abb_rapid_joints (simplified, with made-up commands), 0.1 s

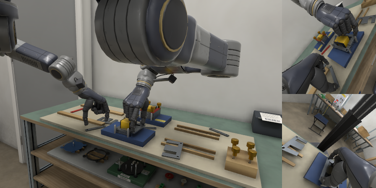R joints 12 81 -95 69 115 -101 -121, 398 -42 65, 0 1 -100, -100 1 0, 43, tips 15 7 124, 15 86 126, 6 43 69, -10 42 61, -21 39 56. L joints 60 84 -118 129 33 -51 64, 374 132 52, 0 0 -100, -89 45 0, 45, tips 15 -6 124, 15 -88 126, 6 -44 74, -10 -40 66, -21 -39 59. Torso joints 561. Base. Camera -157 -336 329, 86 45 -23, 47 -88 4
T_ROB_R: MoveAbsJ [12.1,80.8,-95.5,68.7,114.6,-101.1,-121.4], v10, fine, tool0;
T_ROB_R: g_MoveTo 42.6;
T_ROB_R: Set_thumb [15.0,7.0,124.4];
T_ROB_R: Set_index [15.5,85.8,125.6];
T_ROB_R: Set_middle [6.5,43.4,69.2];
T_ROB_R: Set_ring [-9.9,41.5,61.4];
T_ROB_R: Set_little [-21.3,39.5,55.8];
T_ROB_L: MoveAbsJ [60.3,84.2,-117.7,129.1,32.6,-51.0,64.2], v10, fine, tool0;
T_ROB_L: g_MoveTo 45.1;
T_ROB_L: Set_thumb [15.2,-5.7,124.5];
T_ROB_L: Set_index [14.9,-87.8,125.6];
T_ROB_L: Set_middle [6.3,-43.8,73.9];
T_ROB_L: Set_ring [-10.2,-40.2,65.6];
T_ROB_L: Set_little [-21.0,-38.7,59.3];
Set_torso [561.3];
Set_base [0.0,0.0,0.0];

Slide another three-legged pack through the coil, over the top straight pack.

T_ROB_R: MoveAbsJ [12.5,80.8,-95.4,69.0,114.6,-101.1,-121.6], v20, fine, tool0;
T_ROB_R: g_MoveTo 47.9;
T_ROB_R: Set_thumb [15.0,4.3,124.3];
T_ROB_R: Set_index [14.6,90.0,125.6];
T_ROB_R: Set_middle [6.5,43.2,74.4];
T_ROB_R: Set_ring [-10.0,41.4,62.5];
T_ROB_R: Set_little [-20.8,39.3,58.9];
T_ROB_L: MoveAbsJ [60.2,81.9,-120.6,127.6,28.6,-50.3,65.2], v150, fine, tool0;
T_ROB_L: g_MoveTo 45.4;
T_ROB_L: Set_thumb [15.3,-5.4,124.4];
T_ROB_L: Set_index [14.9,-88.0,125.6];
T_ROB_L: Set_middle [6.3,-43.8,73.8];
T_ROB_L: Set_ring [-10.3,-40.7,65.2];
T_ROB_L: Set_little [-21.0,-39.0,59.2];
Set_base [0.0,0.2,0.0];
